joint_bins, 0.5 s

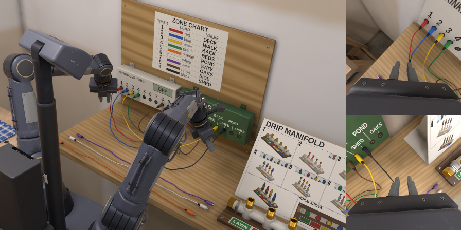R joints -20 9 -7 97 -41 65 62, 480 -262 144, 34 -25 -90, -60 -80 -1, 20. L joints -19 10 -6 96 -41 66 62, 486 261 145, 34 26 -90, 60 -80 0, 20. Torso joints 414. Base. Camera -671 -812 1026, 73 46 -52, 57 -82 7

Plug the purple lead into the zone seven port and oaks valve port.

130 101 119 175 110 138 205 47 119 105 125 178 111 141 223 46 128 128 128 128
